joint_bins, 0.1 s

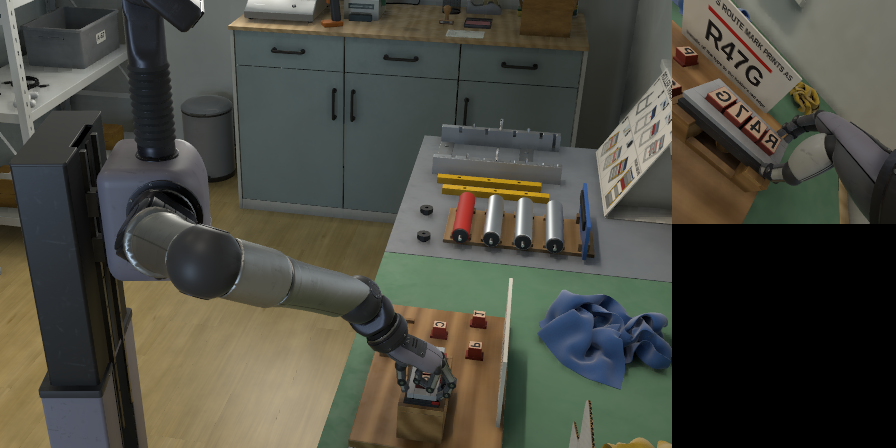R joints 142 61 16 124 50 40 -86, 476 -229 109, 4 12 -99, 98 -22 1, 42, tips 13 12 105, 20 67 106, 5 66 105, -8 36 47. Torso joints 766. Base. Camera 329 -1302 951, 1 89 -46, 100 -1 0

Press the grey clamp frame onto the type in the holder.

129 128 128 128 128 128 128 137 128 126 128 128 129 128 128 130 128 128 128 128 128 128 128 128
